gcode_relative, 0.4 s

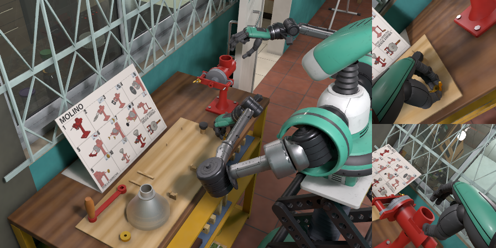R 516 -178 284, 46 39 -80, 61 52 60, 50, tips 15 15 124, 24 79 125, 6 80 125, -10 40 66, -21 39 59. L 429 32 24, 0 0 -100, -100 -6 0, 7, tips 15 -34 124, 24 -56 125, 6 -55 125, -9 -40 58, -21 -41 53. Base. Camera -166 1081 1024, 47 -63 -62, -80 -60 0

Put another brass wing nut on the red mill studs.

T1 G91 G1 X0.0 Y0.0 Z0.0 A0.0 B0.0 C0.0 S50.0
T2 G91 G1 X0.9 Y0.9 Z30.0 A-5.7 B1.6 C2.3 S0.0
T2 M100 (thumb) -0.8 4.3 2.0
T2 M100 (index) 0.6 -1.2 0.6
T2 M100 (middle) 0.3 -1.6 0.7
T2 M100 (ring) -0.5 -0.8 -1.0
T2 M100 (little) -0.2 -1.0 -1.7
